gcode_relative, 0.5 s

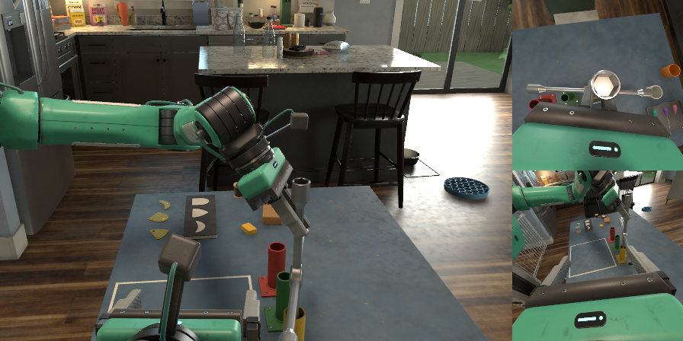R 536 -219 331, 5 95 -31, 100 -5 2, 110. L 677 30 277, 56 -16 -81, -28 -96 0, 14. Camera 591 -603 644, 2 92 -39, 100 -2 1

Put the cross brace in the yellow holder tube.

T1 G91 G1 X-0.5 Y-0.1 Z0.3
T2 G91 G1 X0.0 Y0.7 Z-2.6 A-0.1 B0.0 C0.0 S49.7
